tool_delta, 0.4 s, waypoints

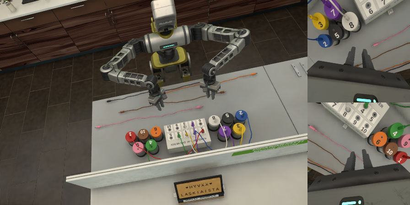R -149 1141 611, 13 95 -28, -54 -17 -82, 21. L 163 1151 662, 8 96 -27, -80 22 56, 21. Base. Camera 1351, -15 86 49, 99 17 0

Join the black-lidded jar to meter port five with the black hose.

R405525492498472480500 L455547505504460538500
